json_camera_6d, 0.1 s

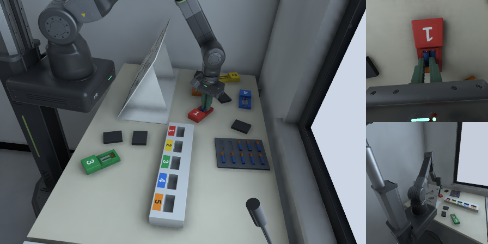R 91 -62 1089, -5 76 64, -79 -43 44, 9. Base. Camera 675, 5 -77 -64
{"arm": {"position": [0.091, -0.062, 1.089], "rotation": [-0.613, 0.484, -0.624, -0.788, -0.428, 0.442], "gripper": 0.009}, "base": [0.000, 0.000, 0.000]}

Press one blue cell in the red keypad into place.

{"arm": {"position": [0.091, -0.062, 1.088], "rotation": [-0.613, 0.484, -0.624, -0.788, -0.428, 0.442], "gripper": 0.020}, "base": [0.000, 0.000, 0.000]}
